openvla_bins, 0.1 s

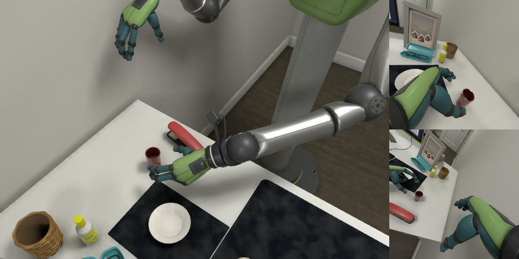R -138 -229 820, 0 65 76, -71 54 -46, 96, tips 15 -12 123, 21 106 124, 4 106 125, -13 107 122, -28 104 102. L -81 83 808, -63 -4 78, 65 -57 50, 78, tips 15 0 124, 24 -93 125, 7 -94 125, -10 -40 66, -21 -39 60. Camera 765, 0 -65 -76

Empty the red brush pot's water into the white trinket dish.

128 128 128 128 128 128 255 128 128 128 128 128 128 128 128 128 128 128 128 128 128 128 125 129 133 128 128 128 203 128 128 128 128 128 128 128 128 128 128 128 128 128 128 128
